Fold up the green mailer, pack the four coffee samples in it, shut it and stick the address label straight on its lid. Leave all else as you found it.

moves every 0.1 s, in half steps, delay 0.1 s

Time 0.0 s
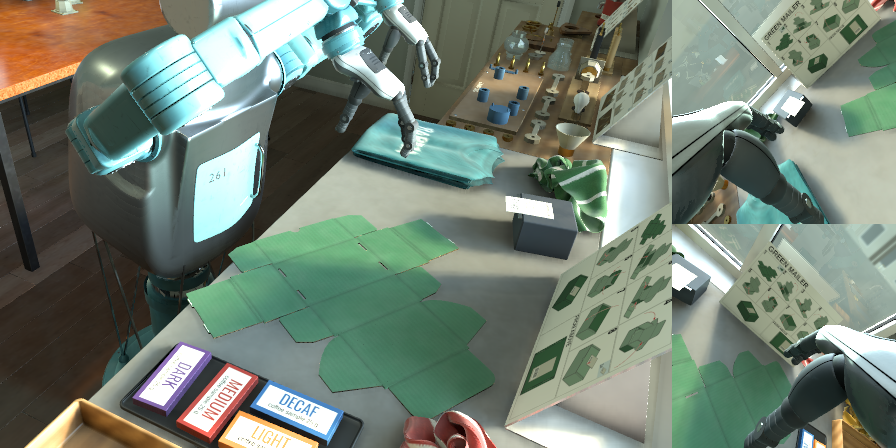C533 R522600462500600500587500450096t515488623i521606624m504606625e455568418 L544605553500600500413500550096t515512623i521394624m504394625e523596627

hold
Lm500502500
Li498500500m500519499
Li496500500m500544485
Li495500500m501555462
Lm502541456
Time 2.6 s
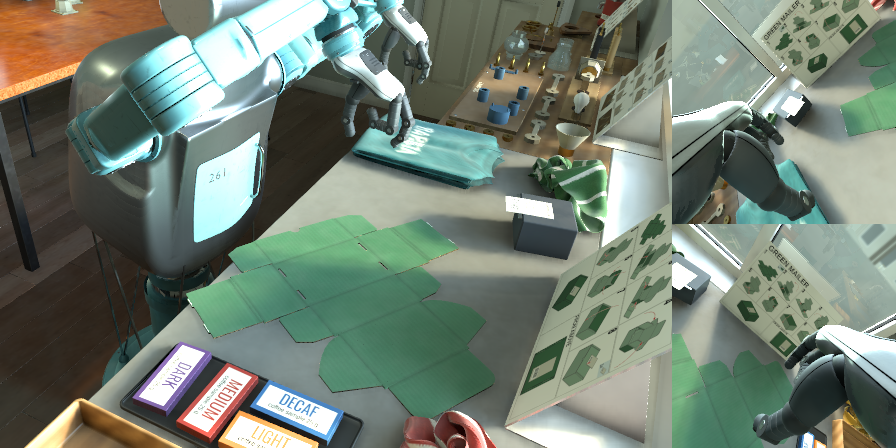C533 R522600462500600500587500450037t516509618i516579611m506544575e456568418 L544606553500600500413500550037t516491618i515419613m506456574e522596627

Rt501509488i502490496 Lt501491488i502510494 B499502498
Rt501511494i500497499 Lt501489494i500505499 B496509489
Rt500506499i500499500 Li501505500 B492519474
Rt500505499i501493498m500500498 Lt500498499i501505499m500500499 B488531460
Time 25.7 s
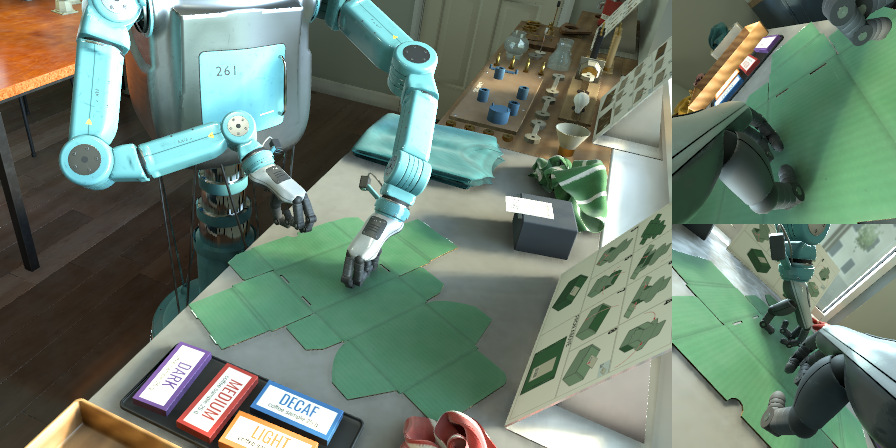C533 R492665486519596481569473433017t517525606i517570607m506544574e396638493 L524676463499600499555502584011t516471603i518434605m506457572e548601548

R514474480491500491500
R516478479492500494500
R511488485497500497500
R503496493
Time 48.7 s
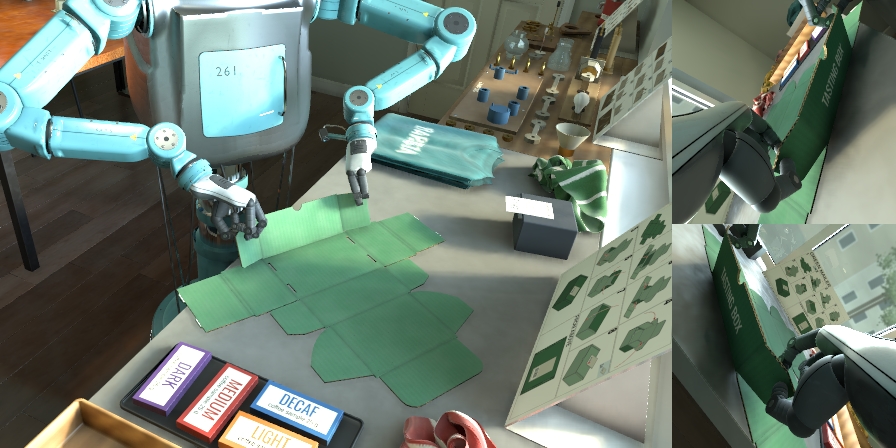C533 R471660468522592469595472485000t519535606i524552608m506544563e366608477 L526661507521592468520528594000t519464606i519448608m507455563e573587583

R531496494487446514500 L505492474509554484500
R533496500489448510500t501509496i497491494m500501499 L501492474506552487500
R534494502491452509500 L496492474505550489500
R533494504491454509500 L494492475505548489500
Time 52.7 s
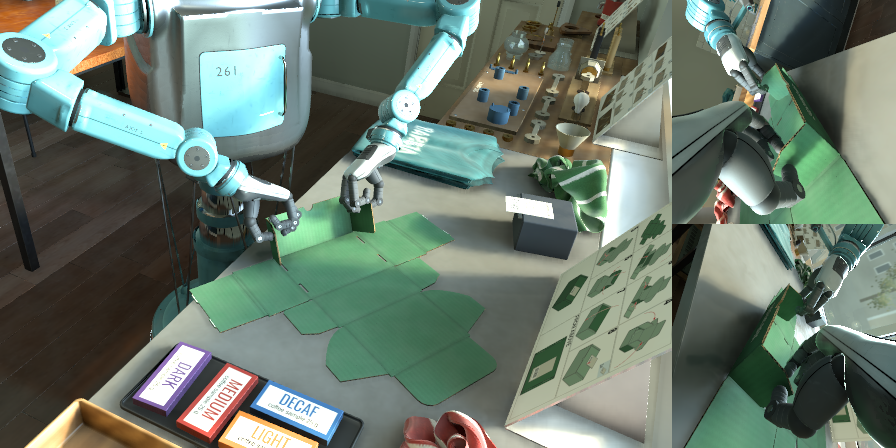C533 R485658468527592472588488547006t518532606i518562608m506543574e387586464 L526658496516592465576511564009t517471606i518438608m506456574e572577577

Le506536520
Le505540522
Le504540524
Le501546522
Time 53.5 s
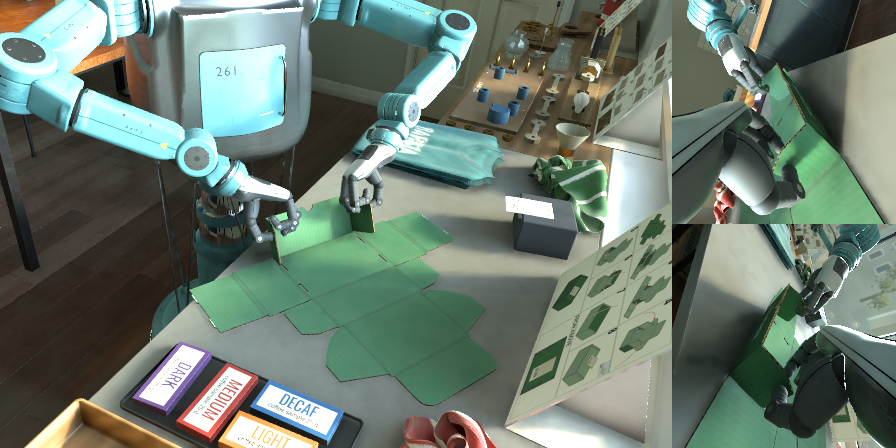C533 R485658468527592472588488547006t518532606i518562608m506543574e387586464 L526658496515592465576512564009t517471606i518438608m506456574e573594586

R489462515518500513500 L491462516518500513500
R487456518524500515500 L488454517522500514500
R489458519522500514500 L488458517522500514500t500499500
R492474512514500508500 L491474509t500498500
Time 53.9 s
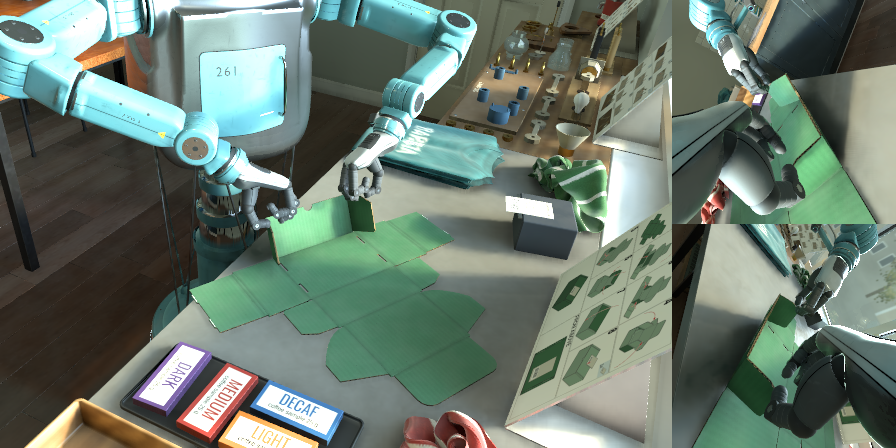C533 R483650472519597484589490545006t518532606i518562608m506543574e387578464 L524651500507597477575510565009t517471606i518438608m506456574e574591586

Lt500497500
L500500500502500501500
hold
hold
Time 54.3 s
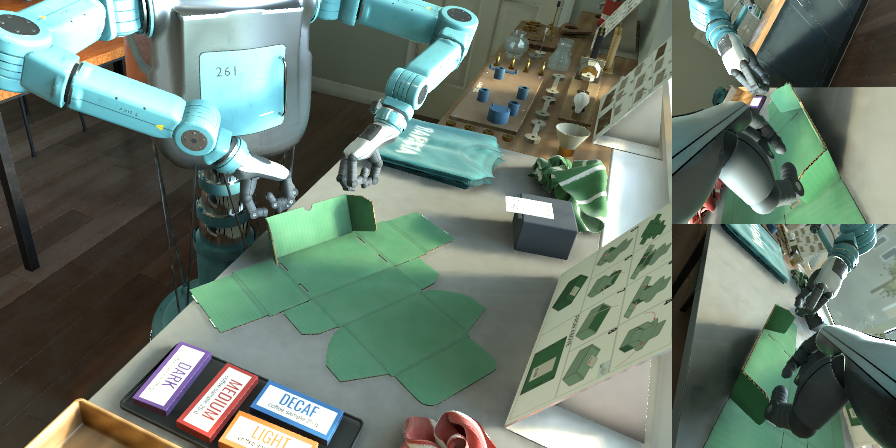C533 R482648473517598488589490545006t518532606i518562608m506543574e387578464 L523648501504598481575509565006t517468606i518438608m506456574e574590586

R492502507502518501500t499496500i499504500 L501492507499480502500t500504500i499496500
R484504515504536500500t499492501i499508500e480502504 L502484514500462504500t500508501i499493500
R480504520508546497500e461538509 L502480521499452506500
R478504519508552497500t500496500e455560512 L501480522499446508500t500504500
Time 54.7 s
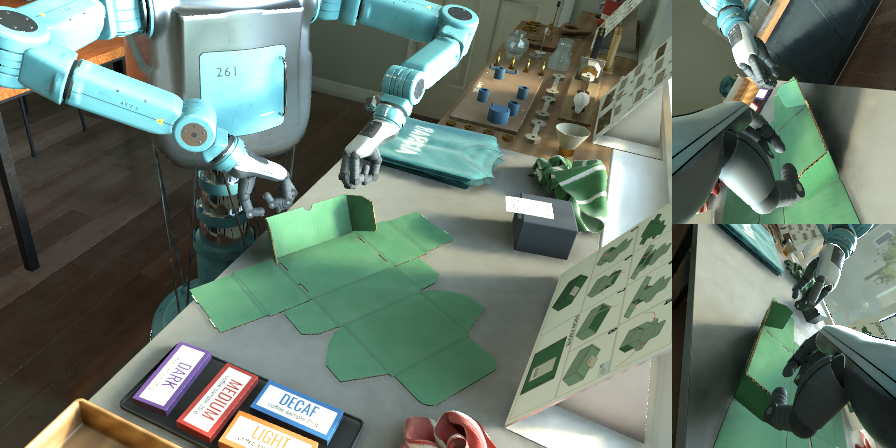C533 R480649475515598488594490533011t517528606i517565608m506544574e385577464 L523647502505598482565510575011t517472607i517434608m506456574e574590588

R479504517506556496500e463560514 L501486522499442508500
R479504517506558496500e475554513 L504496526499442508500
R479506517506560496500e487548509 L504508526499442508500
R478506514506558496500 L502518521499440508500
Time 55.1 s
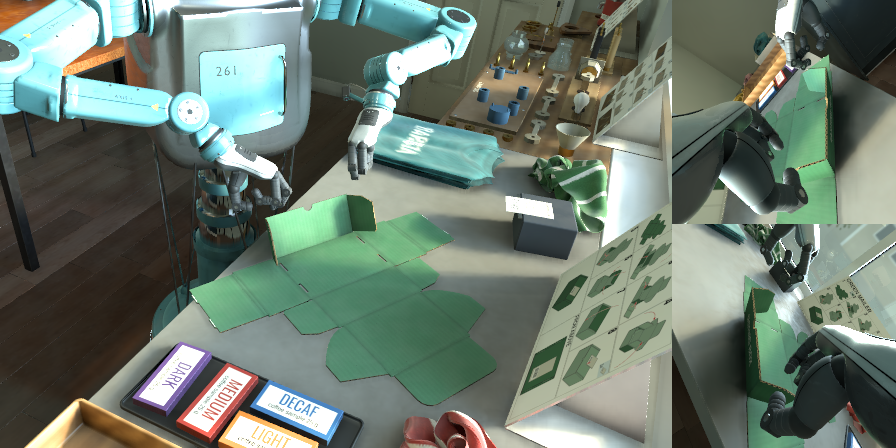C533 R475650479512599488599487493017t517525606i517569608m506544574e377589467 L524644508507598484530513595017t518475607i517431608m506456574e575593594

R480506506506558496500 L501524516499440508500
R482510496506558496500 L502528514499442508500
R489512486506556496500 L502530514499442506500
R495514478506556496500e531526499 L500530513501442507500
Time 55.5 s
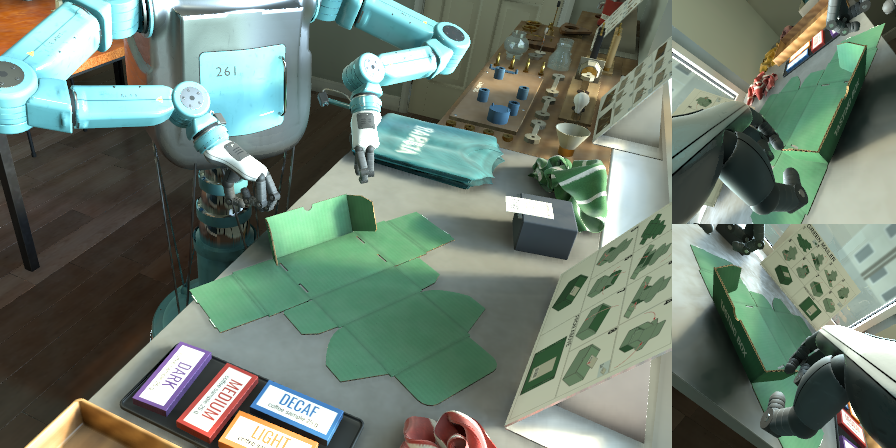C533 R471651480509599488586486452017t517525606i517569608m506544574e378598469 L525649512508599486486515598017t518475607i517431608m506456574e572603592

R500516476502546495500 L500528509496454505500
R503520484493524492500 L504528500488476497500
R506526492487510490500 L505528494484490491500e489522499
R506528492483504488500 L504528491485494489500
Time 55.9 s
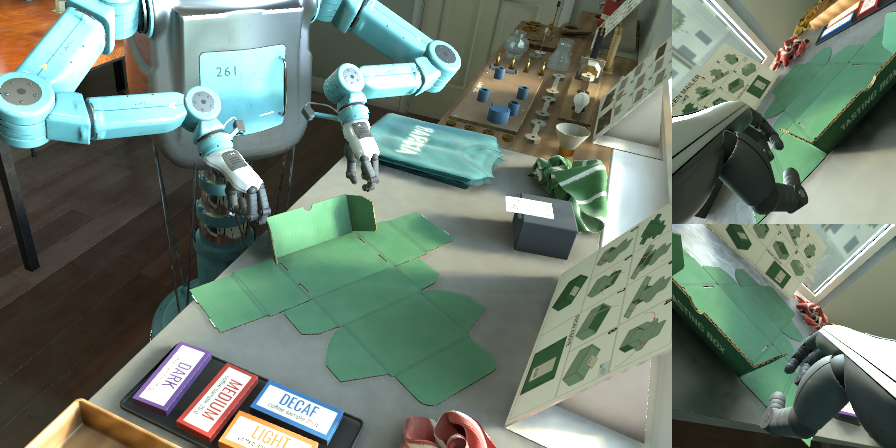C533 R471655476510598486567483427017t517525606i517569608m506544574e383603469 L525655513510598485455518588017t518475607i517431608m506456574e567612588

R509528491485502489500 L506528487487496490500
R511530490490502493500 L505530485490500493500
R526524501495496498500 L492524479494504495500
R546510521496488500500 L468512468500512496500
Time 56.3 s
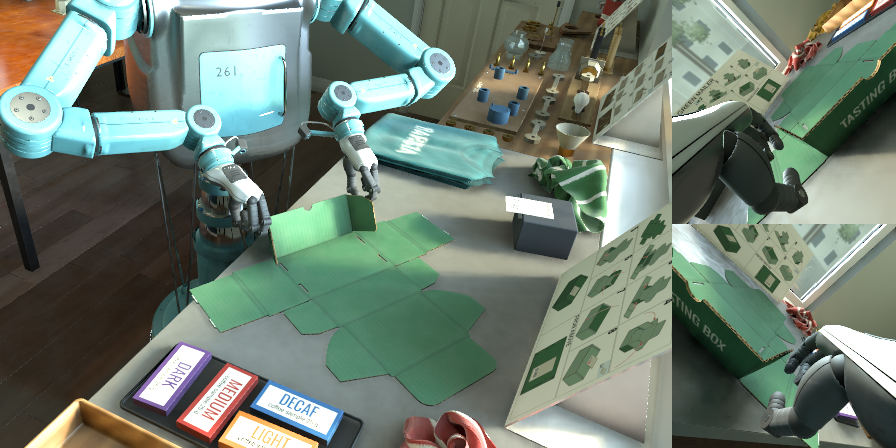C533 R473661473517596475563471428017t517525606i517569608m506544574e385610472 L527661510517595475455530584017t517475607i517431608m506456574e564617588

R553502533496482505500t500505500i500495500e554506496 L455502464502518495500t500495500i501505500
R546502534495476506500e546498495 L455498469503524493500
R537502530495476506500e533496495 L462500478505524494500i501505500
R528502526498478505500i500495500e524496496 L465502484504522495500i500505500
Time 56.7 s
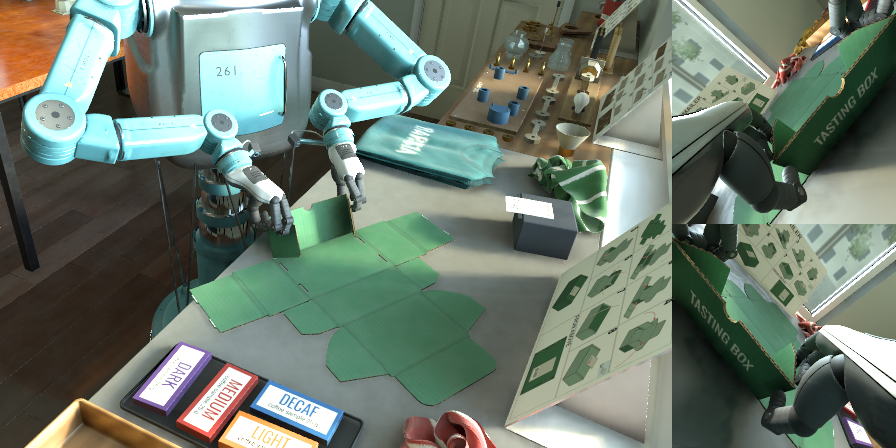C533 R483662479517595474573470439011t517528606i517566608m506544574e394611471 L518662503518595474468530590011t517472607i518435608m506456574e561618580

R521502523498482504500t500499499i500498499 L473502488503518497500t500501499i500502499
R512502517498488504500t501502498i501496498m500500497 L481502494502514496500t500498498i501504498m500500498
R506500511499492502500t500502498 L489502499t500497497i501504497m500500497
R501502507t500502499i500499499m500500497 L492502503t500499499i500501499m500500497
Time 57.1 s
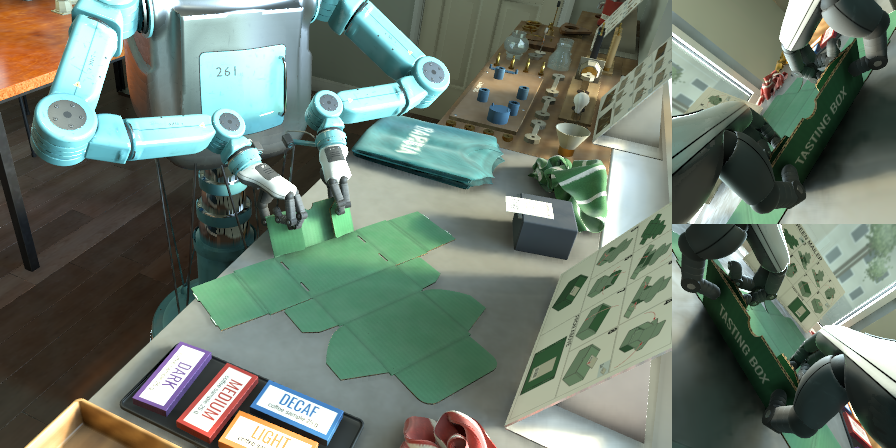C533 R487663484517595475581472448010t517528606i518563607m507544573e397611470 L513663501518595474480529594009t517471606i518438607m506456573e560618577

Rt500503500i500497500m500500497 Lt500497500i500502500m500500497
Rm500500497 Li500503500m500500497
Rm500500497 Li500503500m500500497
Rt500503499i500497499m500500497 Lt500497499i500503499m500500497
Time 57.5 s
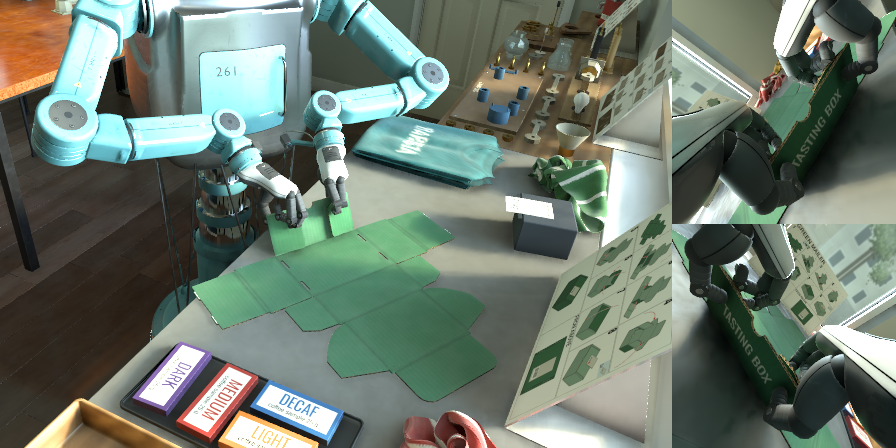C533 R487663484517595475581472449006t517531606i518561607m507544569e397611470 L512663501518595474480529594005t517468606i518441606m506456570e560618577

Rt500501499i500499499m500500499 Lt500499500i500501500
R501498498t500499500i500501500m500500501 L501500498t500503502i499496501m500500502
R500498496t500498500i500503500m500500502 L505498498t500506501i499491501m500502504
R500496491500504500500t500497500i500503500 L510498498500498500500t500507500i499489501m500501505
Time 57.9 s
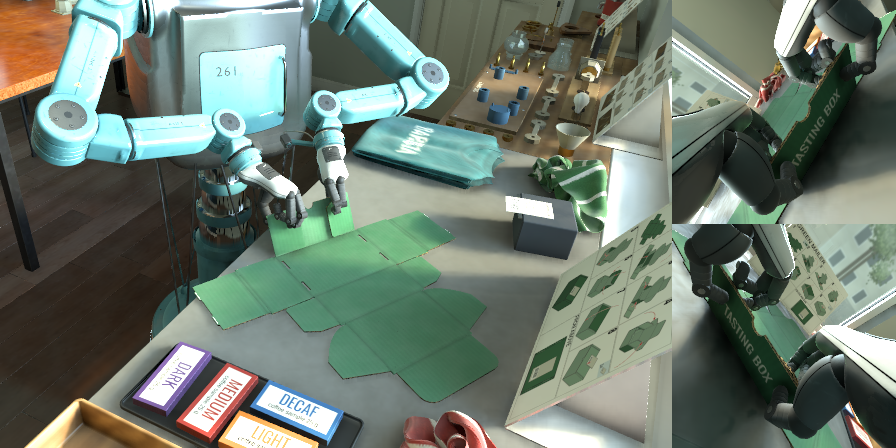C533 R487663484517595475581472449006t517531605i518560607m507544568e397611470 L512663501518595474480529594004t517468606i518441607m506456568e560618577

R493496486501508498500t499497500i499503500 L514498502499494502500t499506500m500501504e505492502
R486496483502512496500t499497500i499503500 L521498507498488504500m500500503
R477498478502516496500t499494502i499507501m500500502 L529498513498484505500m500499503
R467498472502518495500t499494501m500500503 L539498520496482505500t500500499
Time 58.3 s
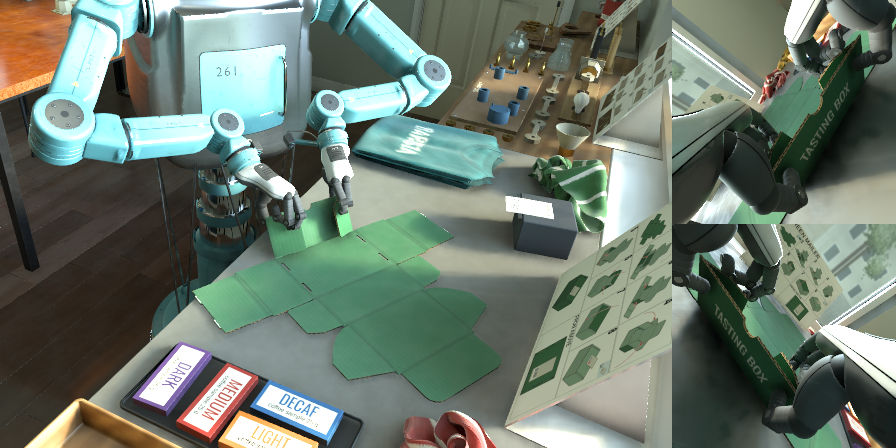C533 R485662481517595475577471443013t517527606i518565607m507544570e394611471 L516662502517595474474529592018t517476607i517430608m506457574e562617580

R461498469503516497500t499495500i499505500m500500504 L546498525497484503500m500499500
R458500468503510499500t500500499i500502500e454482499 L544498529499490502500m500500499
R459494475502500501500t500502500i500499500e453472496 L535492529502498501500
R467480490502490505500i500499500 L520482529506510501500
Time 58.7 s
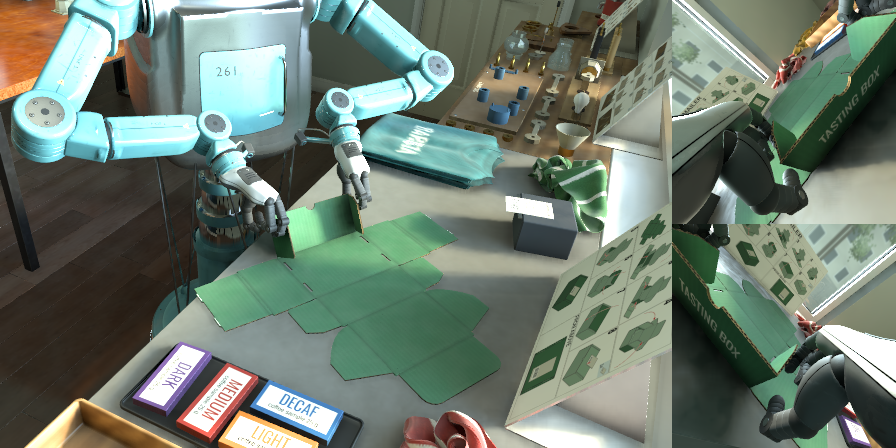C533 R478662475517595475571471436021t516521606i517571607m507544573e387609471 L524662507518595474465530589018t517476606i517430608m506456575e565616586

R477472503505484509500 L507474523510516502500
R485468509510482511500 L501468518515518505500
R490468508513482515500 L496466514519518506500
R490466508513482515500 L492468512518518508500e518452499
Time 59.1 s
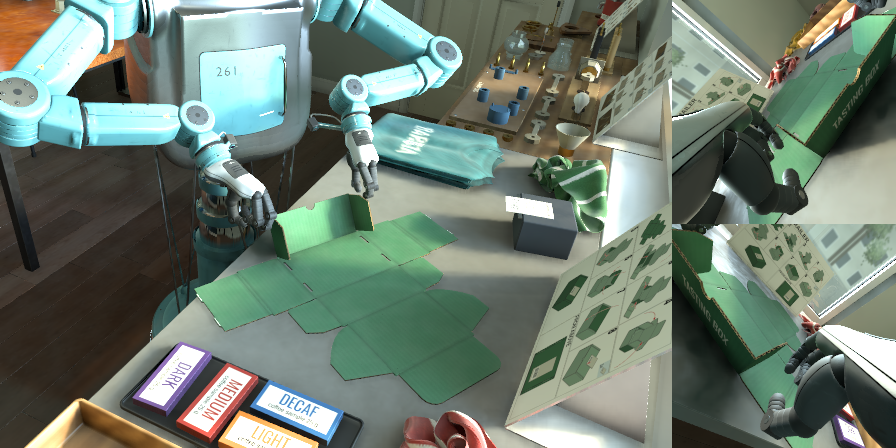C533 R472657475514597480578477442018t516523607i517570608m507544574e380602469 L527657512514597480473523593018t517476606i517430608m506456575e570609592

R492474507510486511500 L496476509515514507500e513462500
R496486505 L498486505
R499496502504498502500 L499496502502502501500
hold
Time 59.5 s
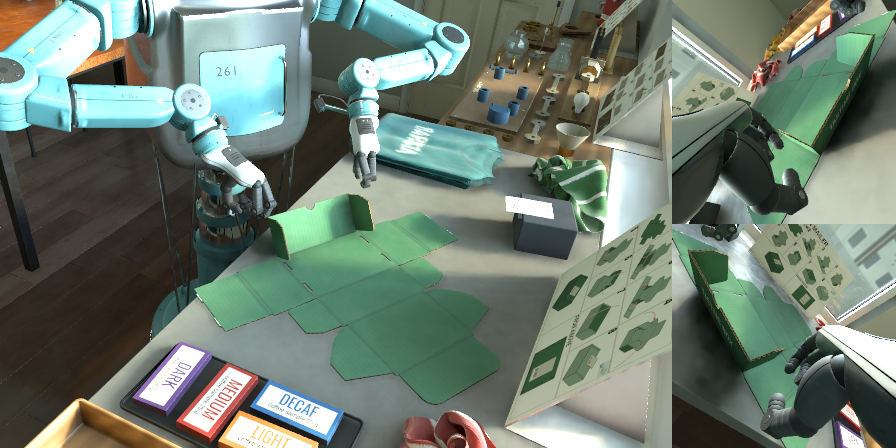C533 R470652477508599488585487449018t516524607i517570608m507544574e378595468 L525652514508599488482513597018t517476606i517430608m506456575e572602593

hold
hold
R521516463500480500500 L534500469502520501500
R542532427502462501500 L568500438503540503500
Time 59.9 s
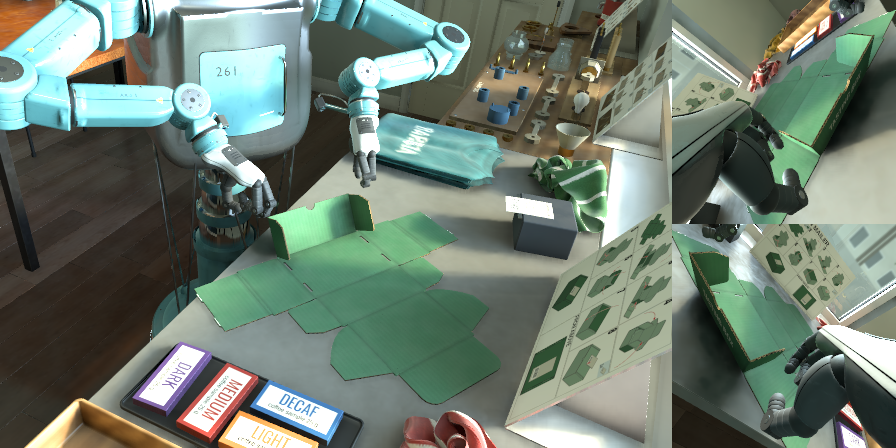C533 R470652477508599489585488449018t516524607i517570608m507544574e378595468 L525652514508599488482513597018t517476606i517430608m506456575e572602593

R550536409504454500500e528468486 L583510424500548504500
R551532411504454500500e550456481 L576522425500546504500
R542522427502462496500e558452483 L560524440498536504500
R529516445502474496500 L543520454497526501500
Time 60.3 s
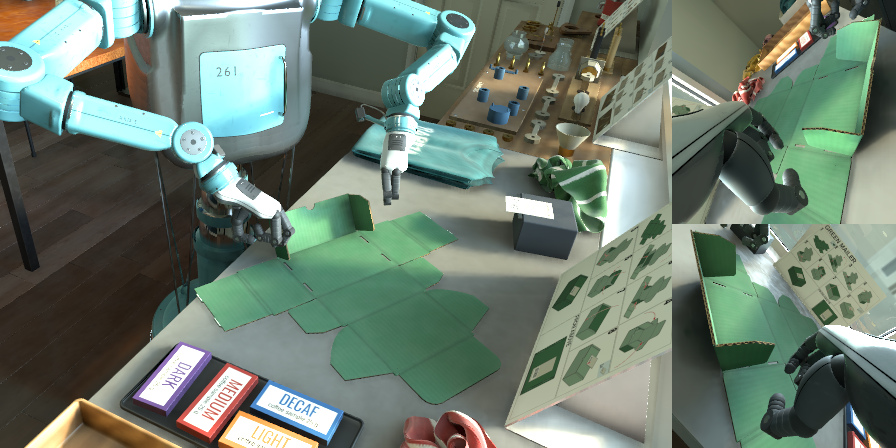C533 R480659460509599495597490477018t516524607i517570608m507544574e384589465 L540655500502599489513510599018t517476606i517430608m506456575e574594593

R523514455501480498500 L534520465499522502500
R523512455500480500500e537506497 L531522466499522502500
R527516451500478500500e527552503 L537524462500522500500
R531522446500472500500e534582511 L540528455500526500500
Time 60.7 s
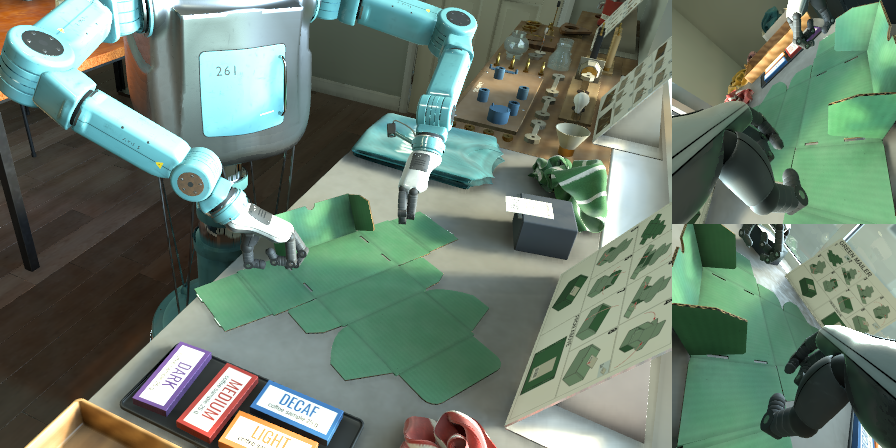C533 R486662448511599497599489496018t516524607i517570608m507544574e396588464 L548660491498599489532511594018t517476606i517430608m506456575e573592583

R533522442500468500500e558584518 L543532449500530500500e468552444
R529522447503472499500e573562518 L539532454499530502500
R525518454503476499500 L534528463499526502500
R521516459500480500500 L530522468500522500500
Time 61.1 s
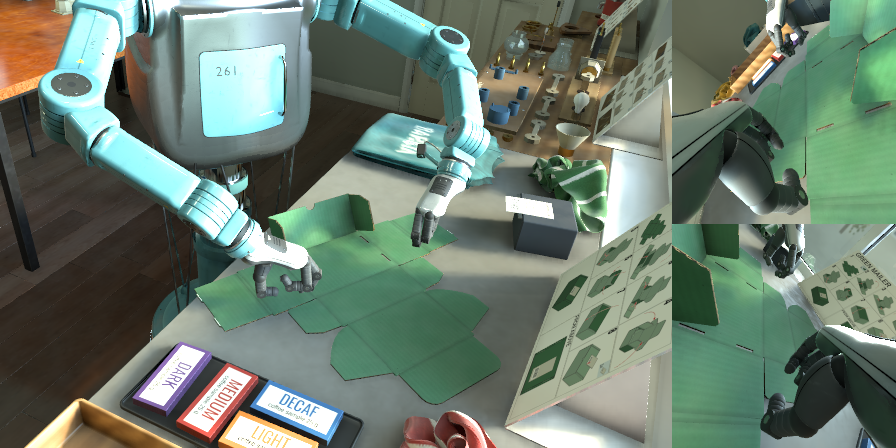C533 R492667439511599502598489515018t516524607i517570608m507544574e406600466 L556665482494599490549512587018t517476606i517430608m506456575e567600574

R512510475498488499500 L519514478500514500500
hold
R500500496
L502500501
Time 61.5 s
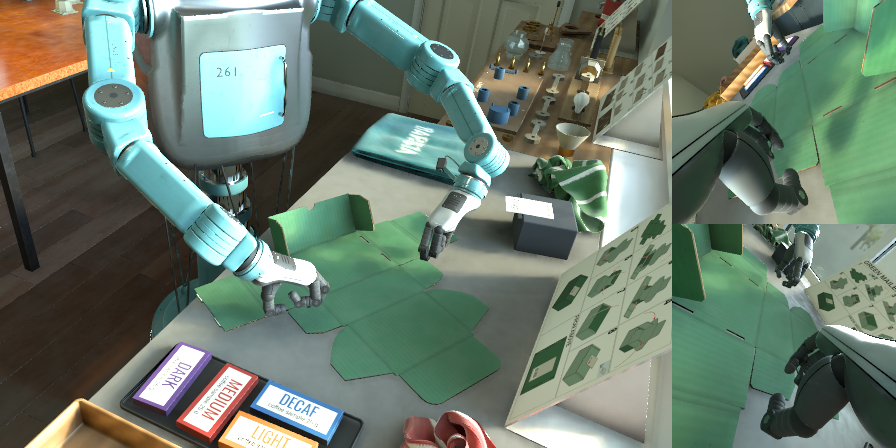C533 R495669433512599503596488524018t516524607i517570608m507544574e419603470 L559669477492599490558513581018t517476606i517430608m506456575e561604565

hold
hold
hold
R500518500500498500500 L502518501
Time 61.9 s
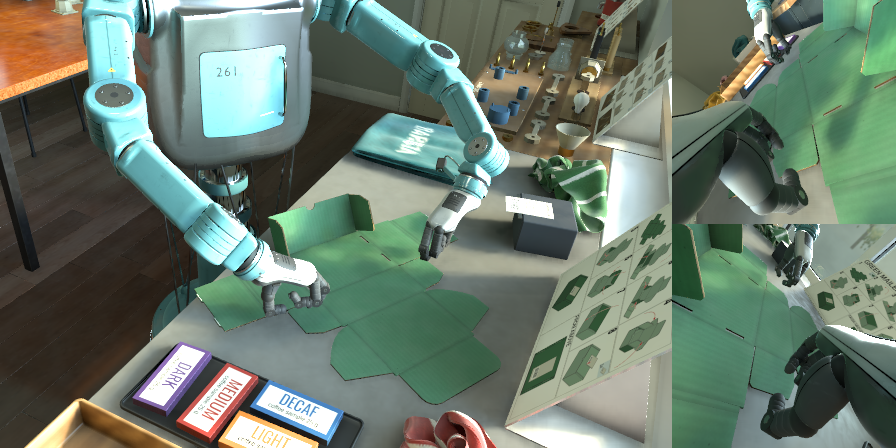C533 R495669433512599503596488524018t516524607i517570608m507544574e419603470 L560669477493599490558512581018t517476606i517430608m506456575e561604565

R501534498 L501534503501500498500
R502536501501498503500 L499536502
R502526501498498504500 L501524498502500496500
R508514506498500504500 L492512494
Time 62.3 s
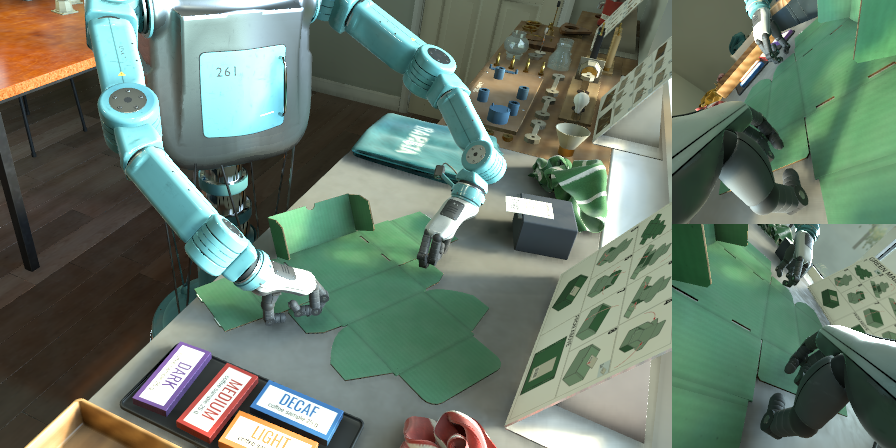C533 R496675433511599503596489526018t516524607i517570608m507544574e426606474 L560675478494599491558511581018t517476606i517430608m506456575e559607563

R517506512 L483504488
R520506514t501501500 L480504486t500500501
R520504514 L482504487i499500500
R513504510 L486504492
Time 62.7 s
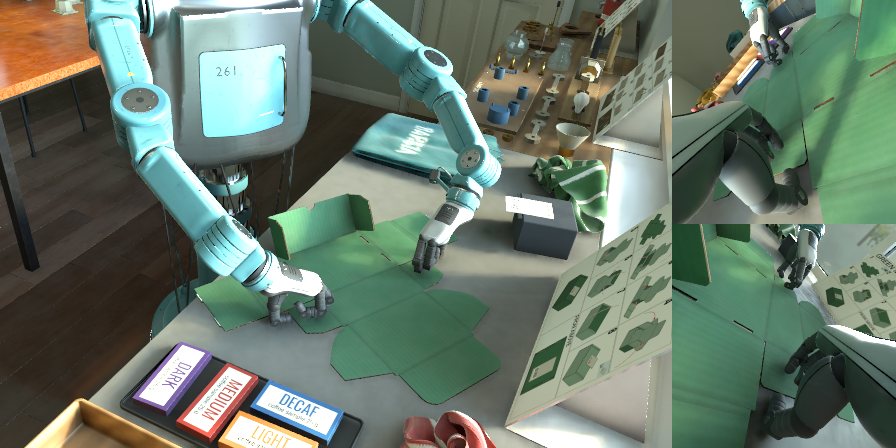C533 R499675435510600502596490525018t516524606i517570608m507544574e428606474 L557675475495599491558510581018t517476606i517430607m506456575e558607562

L490504493499500502500t500499501
R510504507502500496500t502502500 L492504494498500504500
R509500509502500495500 L492502494497500503500t501498500
R509494509502498495500t503503500 L490494493496500505500t501497500
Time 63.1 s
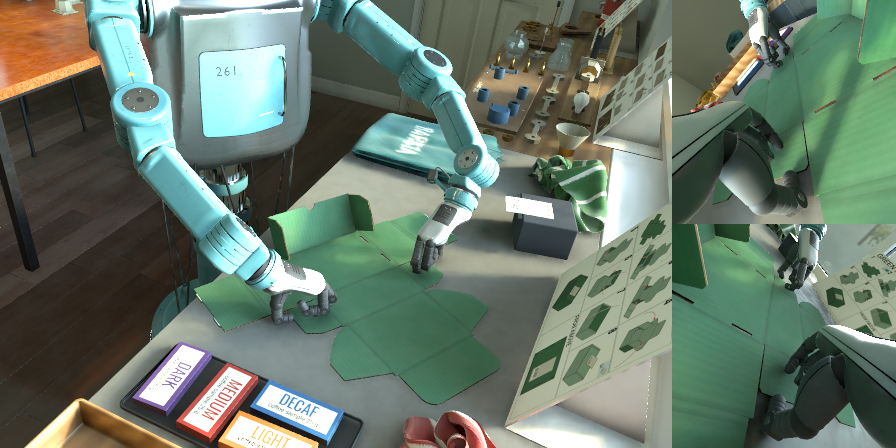C533 R499675435510599502596489525019t516522607i517570608m507544574e427606474 L557675475494599491558511581019t516478607i517430608m506456575e558608562

R509486509502500495500t503504499 L490486493496500505500t502496499
R511474509504500491500 L490476493492500507500
R513468510505500485500 L485468493487500509500t503494497
R517466512506500481500t503506497 L482466492483500512500t503493497e511498518
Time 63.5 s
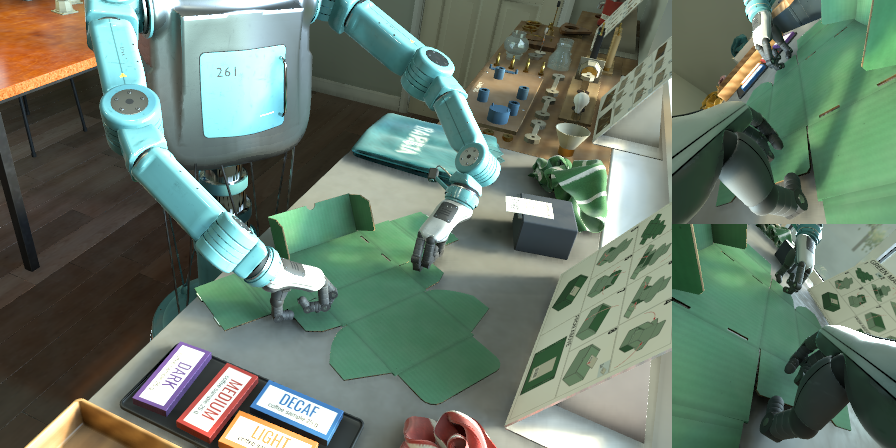C533 R500671436515599504595484525021t516521608i517570608m507544574e422606472 L556671475491599487557516581021t515479608i517430608m506456575e560608565

R518468515507500479500t503507497 L481468489483500512500t503492497
R516480514505500485500t503508497 L483482490490502508500t503492497
L487498494496500505500t503491497
Rt503507498
